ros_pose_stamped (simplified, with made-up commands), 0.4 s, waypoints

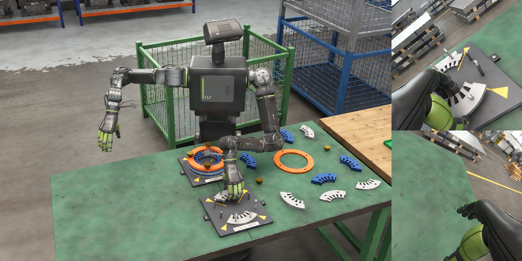R 334 -484 168, 0 1 -100, 99 -17 0, 96, tips 15 -12 123, 21 106 124, 4 106 125, -13 107 122, -28 104 102. L 518 64 44, 5 -9 -99, -93 -37 -2, 43, tips 15 -16 124, 20 -74 125, 4 -74 125, -13 -78 121, -27 -70 109. Base. Camera 1873 45 1217, -84 -7 -53, -8 100 -1
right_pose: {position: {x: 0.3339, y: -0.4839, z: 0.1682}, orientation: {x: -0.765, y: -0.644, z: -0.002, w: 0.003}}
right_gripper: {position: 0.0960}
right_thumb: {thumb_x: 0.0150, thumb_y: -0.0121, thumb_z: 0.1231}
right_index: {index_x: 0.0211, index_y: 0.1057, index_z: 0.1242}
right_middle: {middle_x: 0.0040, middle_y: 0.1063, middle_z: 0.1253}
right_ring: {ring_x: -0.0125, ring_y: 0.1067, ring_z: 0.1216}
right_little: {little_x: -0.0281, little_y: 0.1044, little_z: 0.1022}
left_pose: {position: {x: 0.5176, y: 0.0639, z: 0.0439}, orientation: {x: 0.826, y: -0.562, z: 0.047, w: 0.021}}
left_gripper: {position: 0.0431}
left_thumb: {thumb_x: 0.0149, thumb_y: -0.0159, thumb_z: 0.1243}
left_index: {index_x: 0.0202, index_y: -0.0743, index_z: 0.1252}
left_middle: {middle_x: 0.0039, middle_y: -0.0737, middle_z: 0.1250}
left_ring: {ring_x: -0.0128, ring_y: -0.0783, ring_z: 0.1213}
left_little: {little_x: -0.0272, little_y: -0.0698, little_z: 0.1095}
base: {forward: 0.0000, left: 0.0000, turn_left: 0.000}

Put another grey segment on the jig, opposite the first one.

right_pose: {position: {x: 0.3338, y: -0.4840, z: 0.1683}, orientation: {x: -0.765, y: -0.644, z: -0.002, w: 0.003}}
left_pose: {position: {x: 0.5174, y: 0.0640, z: 0.0351}, orientation: {x: 0.826, y: -0.562, z: 0.047, w: 0.020}}
left_gripper: {position: 0.0281}
left_thumb: {thumb_x: 0.0139, thumb_y: -0.0389, thumb_z: 0.1193}
left_index: {index_x: 0.0212, index_y: -0.0603, index_z: 0.1222}
left_middle: {middle_x: 0.0039, middle_y: -0.0667, middle_z: 0.1240}
left_ring: {ring_x: -0.0126, ring_y: -0.0753, ring_z: 0.1208}
left_little: {little_x: -0.0272, little_y: -0.0697, little_z: 0.1095}
base: {forward: 0.0001, left: 0.0000, turn_left: 0.000}
